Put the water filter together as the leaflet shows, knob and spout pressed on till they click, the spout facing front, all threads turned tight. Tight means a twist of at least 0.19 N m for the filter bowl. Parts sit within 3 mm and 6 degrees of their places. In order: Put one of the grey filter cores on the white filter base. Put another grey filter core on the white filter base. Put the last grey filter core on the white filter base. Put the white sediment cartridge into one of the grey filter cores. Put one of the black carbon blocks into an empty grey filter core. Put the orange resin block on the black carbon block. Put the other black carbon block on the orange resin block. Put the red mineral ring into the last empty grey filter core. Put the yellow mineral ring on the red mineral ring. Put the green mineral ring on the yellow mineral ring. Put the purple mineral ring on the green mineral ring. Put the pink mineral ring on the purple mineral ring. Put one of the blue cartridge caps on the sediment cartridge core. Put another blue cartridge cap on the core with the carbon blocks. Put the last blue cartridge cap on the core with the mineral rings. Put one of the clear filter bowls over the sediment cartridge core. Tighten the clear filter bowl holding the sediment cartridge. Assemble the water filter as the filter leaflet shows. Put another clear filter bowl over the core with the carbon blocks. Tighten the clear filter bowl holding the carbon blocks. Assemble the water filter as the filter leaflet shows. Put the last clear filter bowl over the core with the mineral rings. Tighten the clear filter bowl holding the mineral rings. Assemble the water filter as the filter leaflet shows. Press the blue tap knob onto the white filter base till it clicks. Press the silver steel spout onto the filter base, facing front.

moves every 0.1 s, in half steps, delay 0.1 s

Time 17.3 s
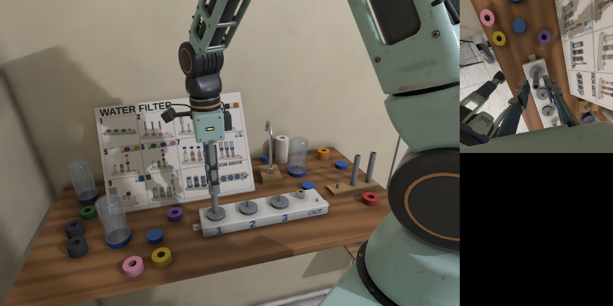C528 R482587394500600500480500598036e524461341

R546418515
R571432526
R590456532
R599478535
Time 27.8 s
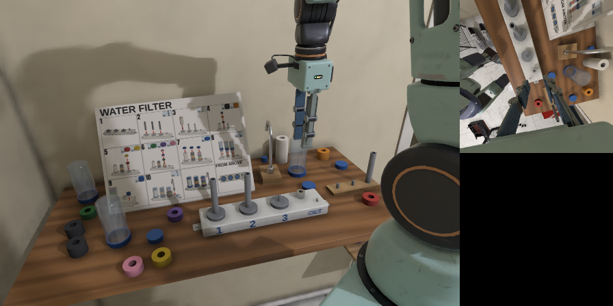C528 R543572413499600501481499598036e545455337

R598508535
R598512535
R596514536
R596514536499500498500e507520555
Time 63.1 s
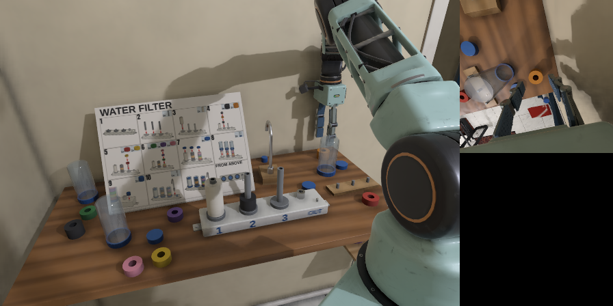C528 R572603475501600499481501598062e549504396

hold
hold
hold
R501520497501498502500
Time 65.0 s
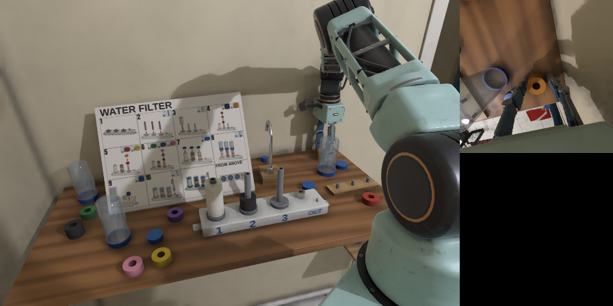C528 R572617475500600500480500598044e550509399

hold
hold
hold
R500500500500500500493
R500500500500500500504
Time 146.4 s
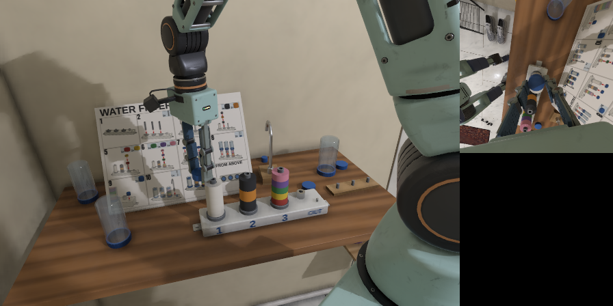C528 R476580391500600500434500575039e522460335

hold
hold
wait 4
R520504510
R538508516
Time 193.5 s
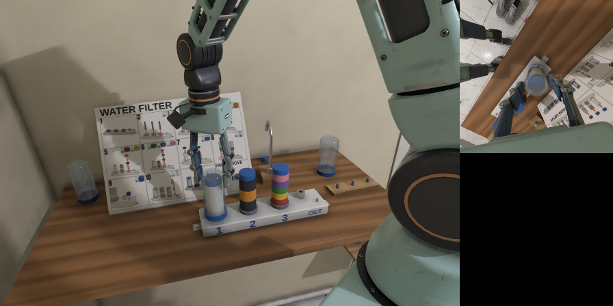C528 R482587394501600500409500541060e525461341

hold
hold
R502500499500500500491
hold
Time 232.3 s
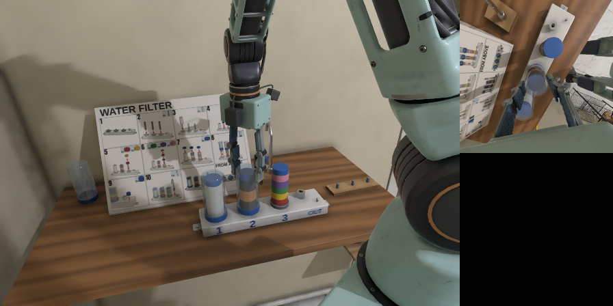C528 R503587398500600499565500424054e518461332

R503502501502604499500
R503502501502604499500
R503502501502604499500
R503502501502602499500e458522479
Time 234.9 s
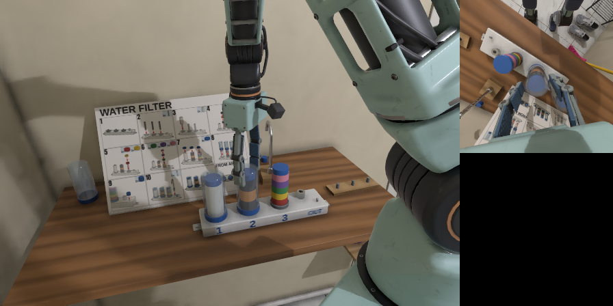C528 R503587398500600500468500405066e510465328

R500498500500396500500
R500500500500398500500
R500500500500398500500
R500500500500398500500e523492511
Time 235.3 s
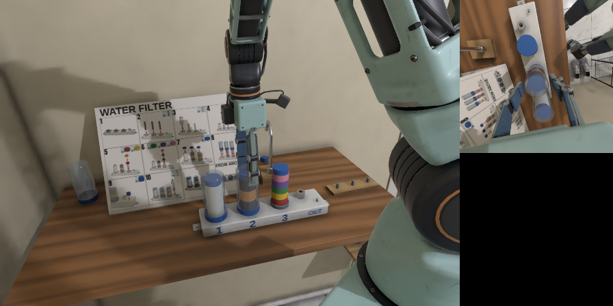C528 R503587398500600500544500410066e518461332

R500500500500398500500
R500500500500398500500
R500498500500398500500
R500500500500398500500
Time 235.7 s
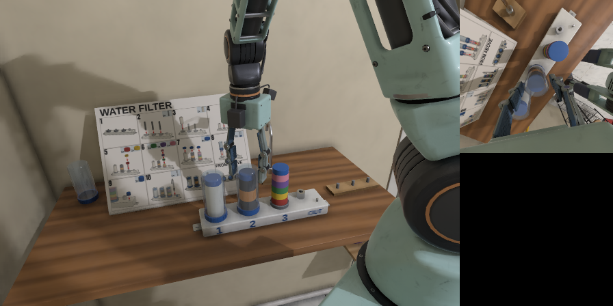C528 R503587398500600500591500458066e521460334

R500500500500398500500
R500500500500396500500
R500500500500396500500
R500500500500398500500
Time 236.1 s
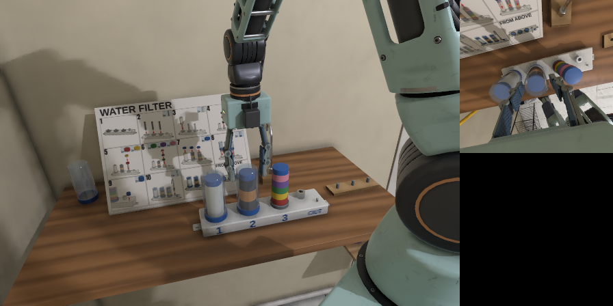C528 R503587398500600500594500534066e526459336

R500500500500398500500
R500500500499398498500
R500500500499398498500
R500500500500396500500
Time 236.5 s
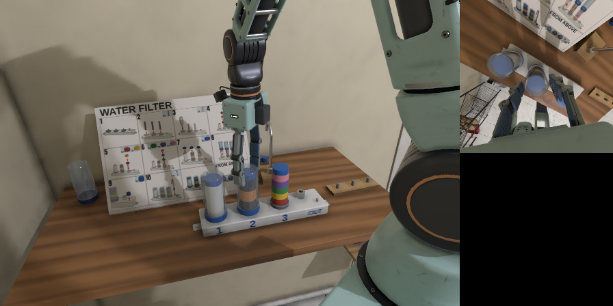C528 R503587398500600500534500594066e530458339

R502500499500396500500
R502498499500398500500e508498504
R500498500500396500500
R498500501500398500500
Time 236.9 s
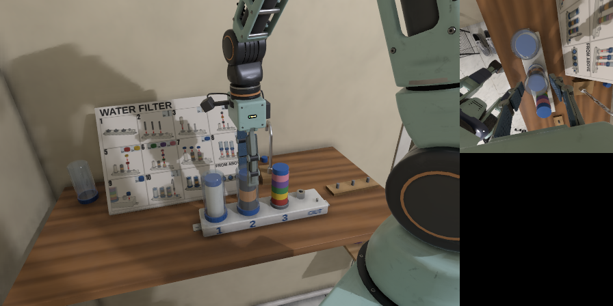C528 R503587398500600500458500591066e533458340

R500500500500406500500
R500500500500440500500
hold
hold
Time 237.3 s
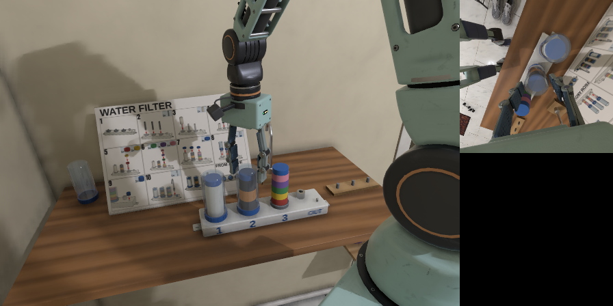C528 R503587398500600500416500554066e535458341

hold
R500500500500500500483
hold
hold
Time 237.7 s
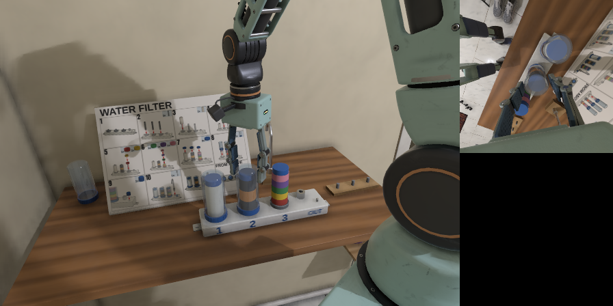C528 R503587398500600500416500554055e535458341

hold
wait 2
R500500500500500500490
hold
hold
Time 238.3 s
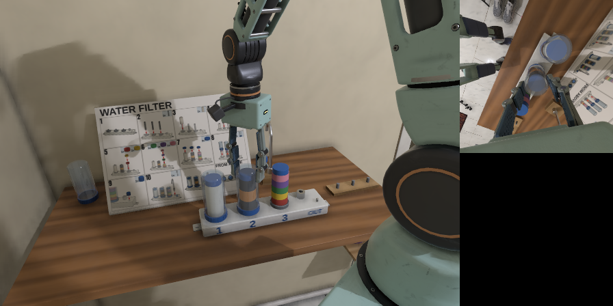C528 R503587398500600500416500554055e535458341

hold
hold
R500500500500546500500
R500500500500592500500
R500500500500608500500
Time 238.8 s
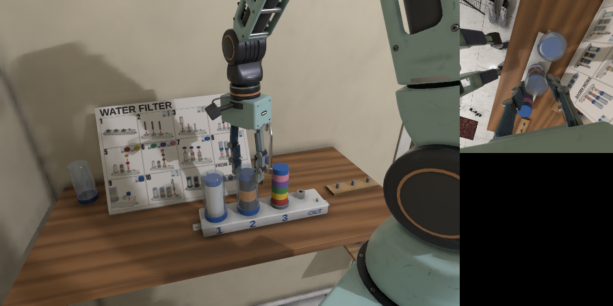C528 R503587398500600500439500579055e534458340

R500500500500608500500
R500500500500608500500
R500500500500610500500
R500500500500610500500e481502490
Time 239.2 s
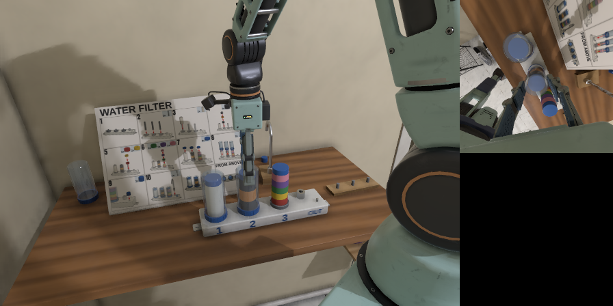C528 R503587398500600500516500599055e531458339

R501500502500610500500
R501500502500610500500
R501500502500608500500
R501500502500608500500
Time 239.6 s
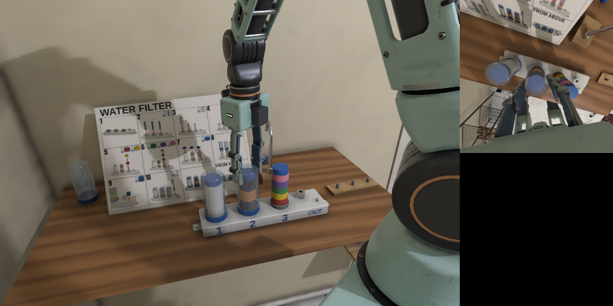C528 R503587398500600500583500555055e527459337

R501500502500610500500
R501500502502608499500e476506487
R501500502502608499500
R501500502502608499500
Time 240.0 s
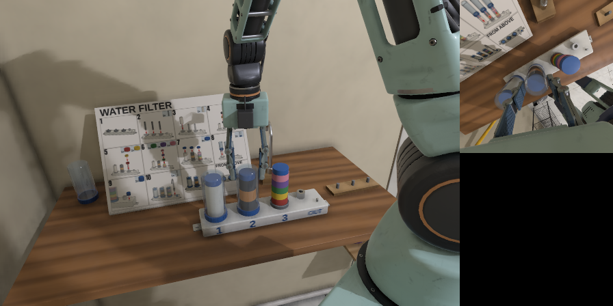C528 R503587398500600500599500486055e524459335

R501500502500608500500
R501500502500610500500
R503500501502608499500e468512482
R503500501502610499500
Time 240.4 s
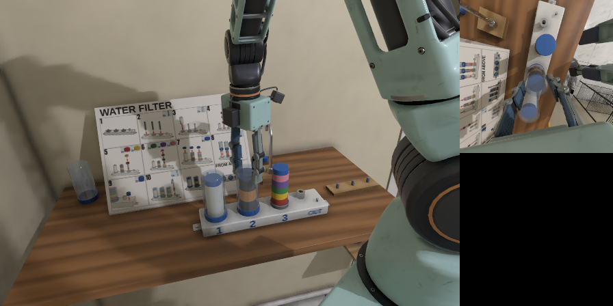C528 R503587398500600500548500412055e517462332

R503500501500608500500
R503500501500610500500
R503500501499606498500
R502500499499590498500
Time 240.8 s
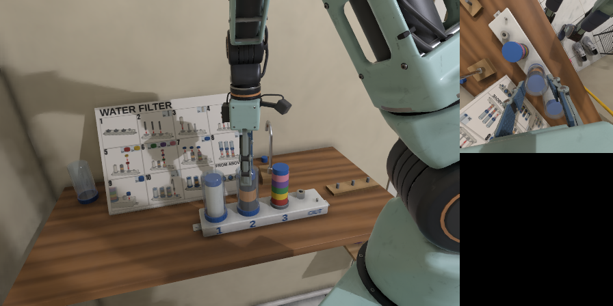C528 R503587398499600500479500402055e511464329

R502500499499572498500
R502500499500552500500
R502500499500538500500
R500500500500530500500e480512492
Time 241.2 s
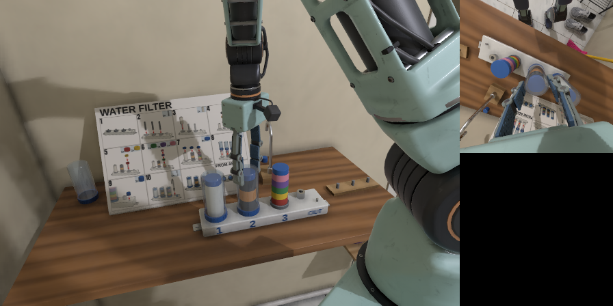C528 R503587398499600501435500424055e505467326

R501500502499524498500
hold
R500500500500506500500
hold
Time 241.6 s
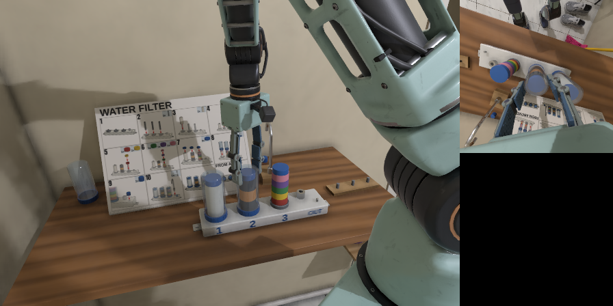C528 R503587398500600500428500430055e503469325

hold
R500500500500516500500
R500500500500526500500
R500500500500526500500
R500500500500520500500
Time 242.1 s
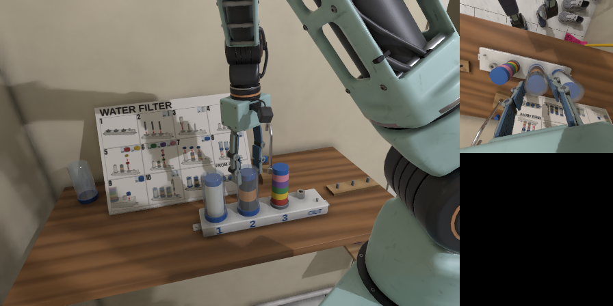C528 R503587398500600500421500438055e501470324

hold
hold
R500500500500504500513
hold
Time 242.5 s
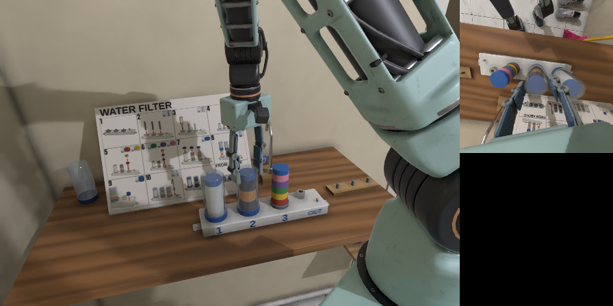C528 R503587398500600500418500442054e501470324

hold
hold
hold
hold
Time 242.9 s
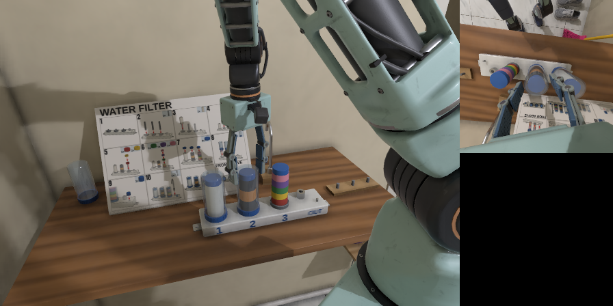C528 R503587398500600500418500443068e501470324

R500478500
R496454499
R476436498500492500500
R459432498497482497500
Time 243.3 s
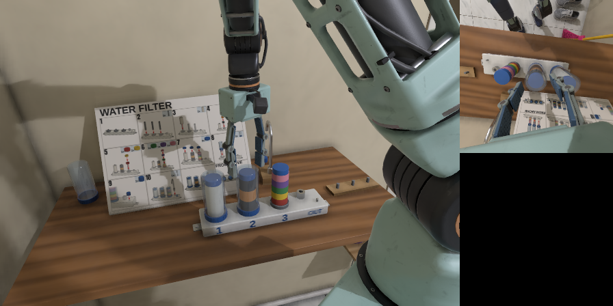C528 R502580398500600500418500443068e503468322

R449444499494472496500
R445464501494466496500
R443476501494462496500
R445482501496462495500
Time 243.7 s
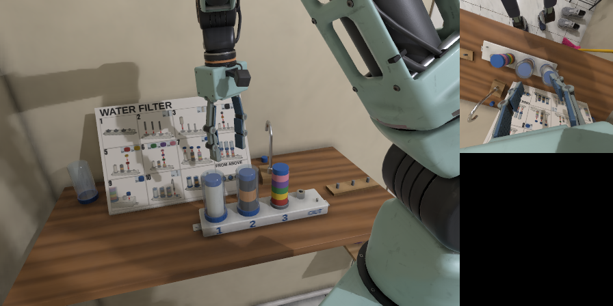C528 R491570398503600498432500426068e504467319

R445486501496464495500
R448488502496464495500
R448490504496464495500
R450492503496464495500
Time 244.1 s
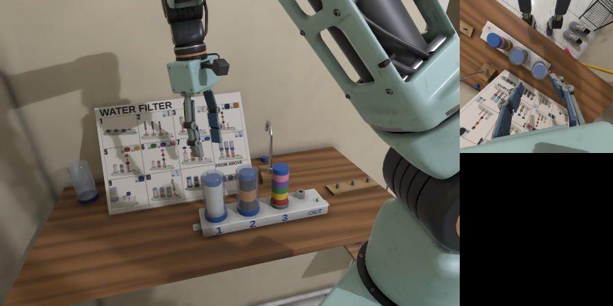C528 R477566399509600496459500409068e499471322

R452496502498464494500
R452496502498464494500
R455496503498464494500
R455498505501464496500
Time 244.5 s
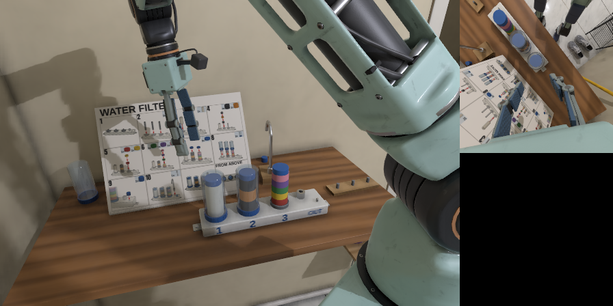C528 R467565399515599498485500401068e494475325

R455498503501464496500
R455498503500464494500
R455500505500464494500
R456500507501462496500
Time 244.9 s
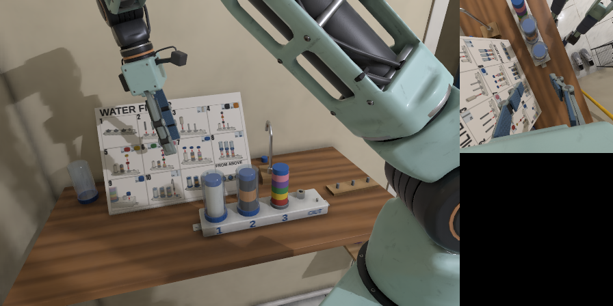C528 R457565400520598502513500401068e490479326

R457500505502462495500
R457500505502464495500
R458500507502464495500
R458502507502464495500
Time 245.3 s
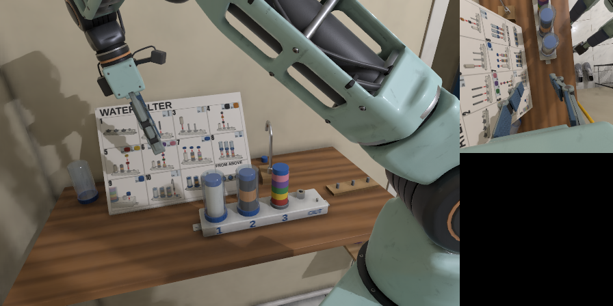C528 R448565401522597509540500408068e487483327

R458502507504464494500
R456502507504464494500
R457502509505464496500
R458502508505464496500
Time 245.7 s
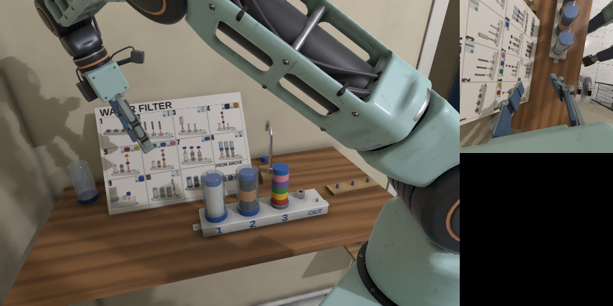C528 R438565403523596518563500423068e483488328

R458502507505462496500
R458504507505464496500
R457504509506464498500e487516494
R455502510506464498500
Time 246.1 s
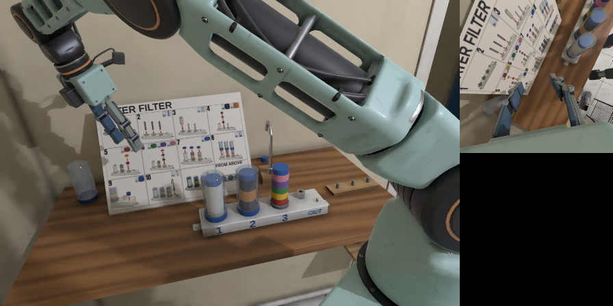C528 R429566405519594528582500443068e481491328

R457504509506462498500
R455504512506462498500
R457506511506464498500
R455506512506464500500
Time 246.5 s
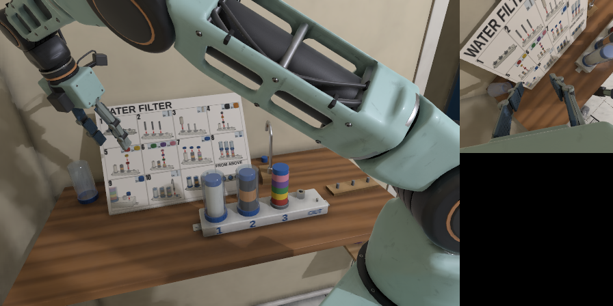C528 R419567407513592536595499468068e479494328

R453506512508464499500
R453506512508464499500
R452508513506464500500
R452508515507462502500
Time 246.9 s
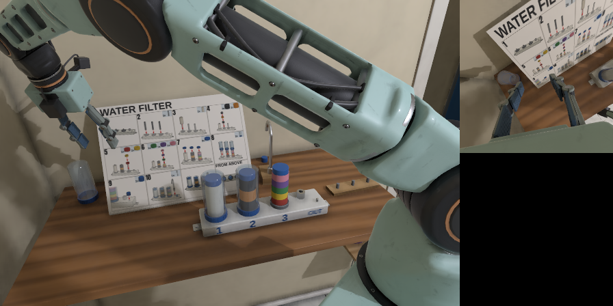C528 R409568410503590543600499495068e478496329

R450510516507462502500
R450510516507464502500
R450512520505464502500
R448514521506462504500
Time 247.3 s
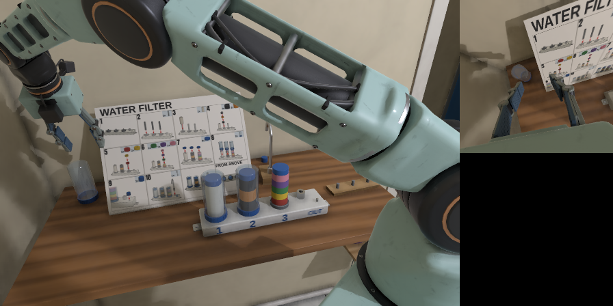C528 R398571413489588546597499523068e477498332

R447516525506464504500
R448520527506464504500
R449528535506466504500
R457532539506470504500
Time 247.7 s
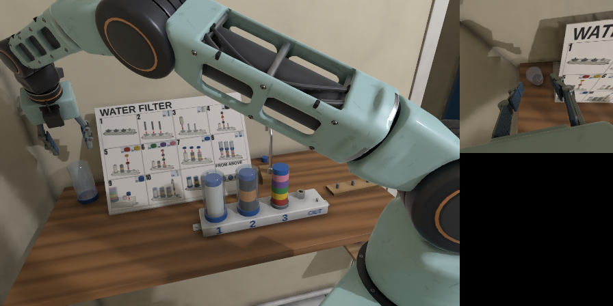C528 R387575420475586545588500548068e477504340

R472532535503482503500
R487526530
R497516516
hold
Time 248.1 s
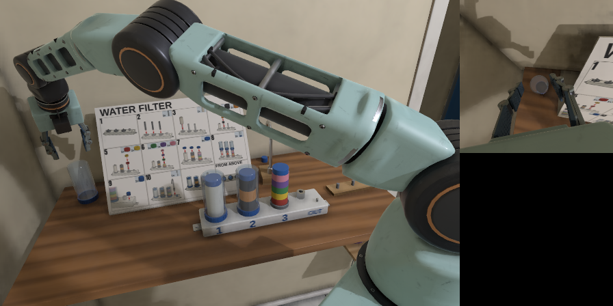C528 R383581426471585544583500555068e476510346

hold
R500498500
hold
hold
hold
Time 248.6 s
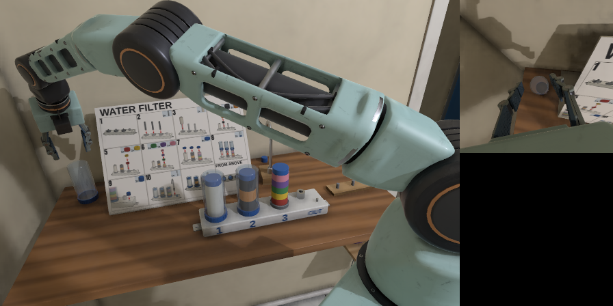C528 R383581426471585544583500555068e476510346

R499522504
R499544509500498500500
R498558507
R501558502
